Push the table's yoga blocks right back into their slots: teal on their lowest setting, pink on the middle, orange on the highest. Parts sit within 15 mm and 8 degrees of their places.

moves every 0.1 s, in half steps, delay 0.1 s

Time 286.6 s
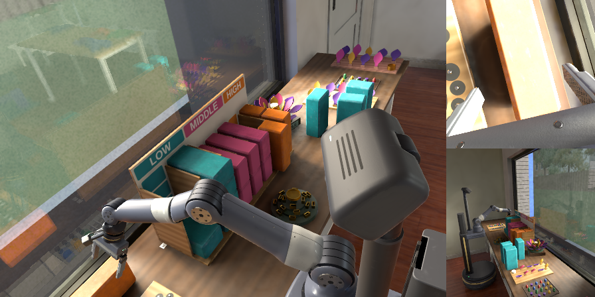C537 R363734414458588478420476555105e465659404

R465544479
R461550476
R466550476
R471546479
R480534486
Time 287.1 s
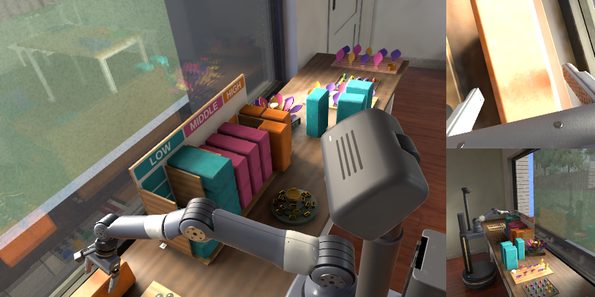C537 R352749407458588477420476555105e457677401

R491520493501500502493
R504506494
R514496491500500500486
R521492488
R525494487500500500492
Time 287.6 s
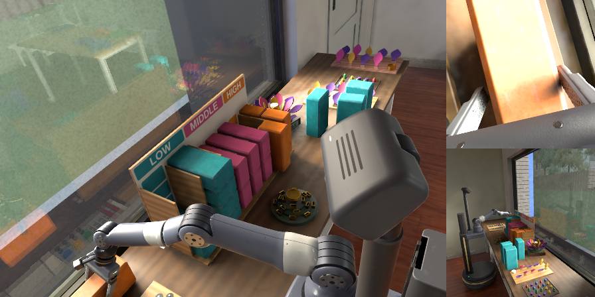C537 R352751405458588478420476555091e456678400

R521494488
R516494490
R509496497
R506498498
hold
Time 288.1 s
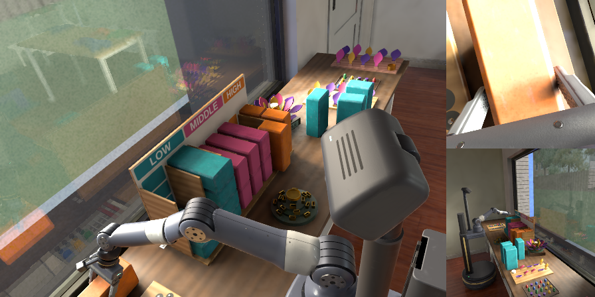C537 R356750403458588478420476555083e458671399

R504498501500500500469
hold
hold
R503500501
hold
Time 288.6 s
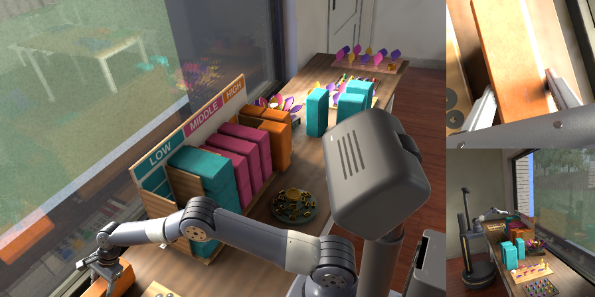C537 R356749402458588477420476555056e459670399

hold
hold
hold
R502490499500500500497
R503468501
R506428504504500501500
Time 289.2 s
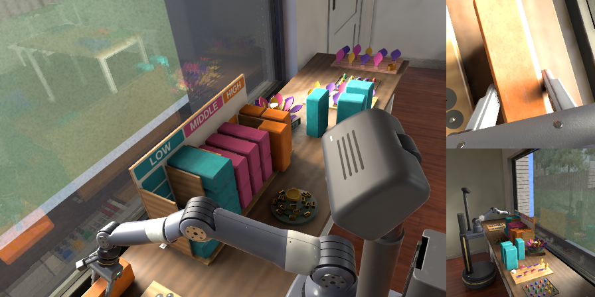C537 R356749402458588477420476555055e459670399

R514398510510500503500
R523388515517498505500
R528390519524498506500
R536398523526498508500
R541398525529496509500
